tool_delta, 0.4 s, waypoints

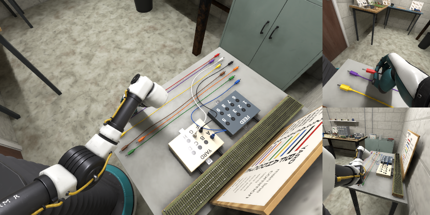R -190 661 333, -37 89 -29, -61 0 79, 0, tips 17 37 106, 20 53 107, 7 45 63, -10 42 56, -22 42 51. Base. Camera 694, -4 88 47, 100 5 0

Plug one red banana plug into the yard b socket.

R497478475502491508500t501505497i500495498m500500500r500501499l501499501
